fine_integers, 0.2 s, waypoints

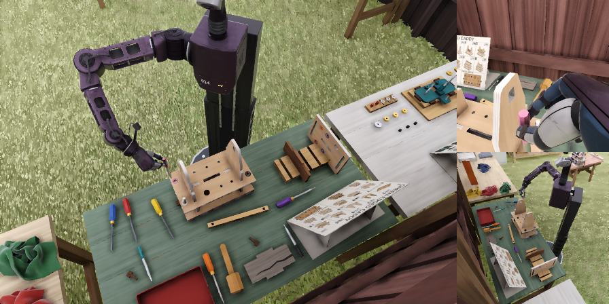R 439 -94 321, -43 50 -75, 72 70 6, 2, tips 15 28 105, 16 48 105, 5 38 53, -9 36 47, -18 35 43. Base. Camera 852 292 1300, -47 -15 -87, -31 95 1
43939,-9440,32137,-9362,-22835,-4270,173,1460,2844,10466,1629,4796,10536,530,3758,5290,-856,3632,4730,-1834,3530,4308,0,0,0

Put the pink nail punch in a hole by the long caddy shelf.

43562,-8578,30301,-9359,-22837,-4269,0,1809,4578,9844,1651,3214,9826,524,3760,5371,-863,3647,4706,-1804,3535,4312,-3,14,-4
